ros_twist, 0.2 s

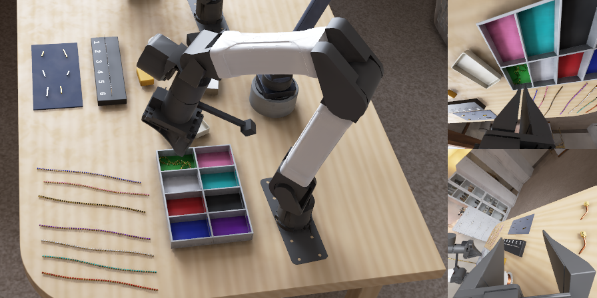R 308 -378 111, 75 61 -25, 37 -70 -61, 75. L 239 147 61, 25 -13 -96, 51 86 2, 6. Camera 507 1007 1100, -25 -61 -75, -96 28 9

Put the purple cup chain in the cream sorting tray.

right_twist: {linear: {x: 0.000, y: 0.000, z: 0.000}, angular: {x: 0.00, y: 0.00, z: 0.00}}
right_gripper: {position: 0.075}
left_twist: {linear: {x: 0.053, y: 0.045, z: 0.007}, angular: {x: -0.05, y: -0.01, z: 0.09}}
left_gripper: {position: 0.000}
